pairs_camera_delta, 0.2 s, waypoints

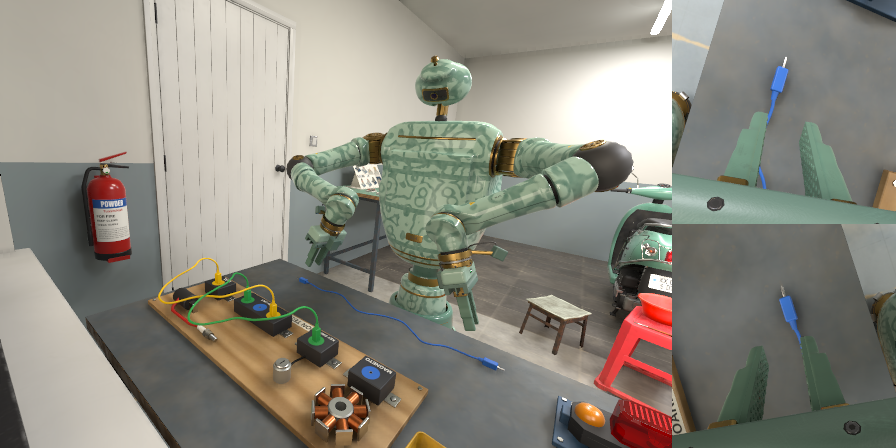R -66 112 923, -40 81 43, 69 -3 72, 28. L 286 207 649, 22 97 -5, -55 8 -83, 28. Base. Camera 423, 7 -97 -24

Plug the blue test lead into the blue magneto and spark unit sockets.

R: position x=+1 y=+7 z=+6 rotation rx=+6.6 ry=-3.7 rz=+0.4 grip=+3 | L: position x=+9 y=+9 z=+0 rotation rx=-0.3 ry=+5.4 rz=-5.3 grip=+3 | base forward=+0 left=+0 turn_left=+0.0
